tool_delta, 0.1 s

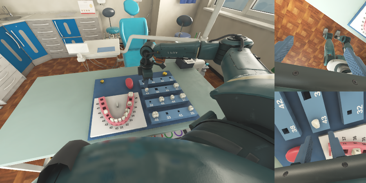R 48 426 449, 0 100 0, 13 0 -99, 34. L -444 67 47, 0 100 0, 86 0 50, 110. Base. Head -30 48. Camera 538, 0 74 67, 100 0 0

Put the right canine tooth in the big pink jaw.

R511490517500500494500 L500500500 B500500500 E501500
